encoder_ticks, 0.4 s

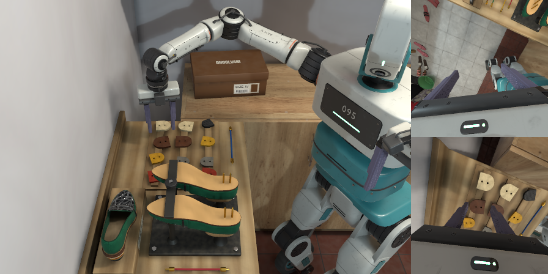R joints 118 58 -123 77 -74 84 122, 506 -443 959, 0 0 -100, -95 31 0, 67. L joints -5 133 39 102 -40 104 -144, 323 301 1219, 0 0 -100, 0 -100 0, 128. Torso joints 346. Camera 908 565 1857, -37 -65 -66, -87 49 0
3386,2713,644,2929,1204,3007,3435,67,1993,3558,2496,3209,1595,3236,414,128,346

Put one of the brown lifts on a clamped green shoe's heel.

3385,2714,643,2930,1201,3004,3433,64,1993,3558,2496,3209,1596,3236,414,128,346
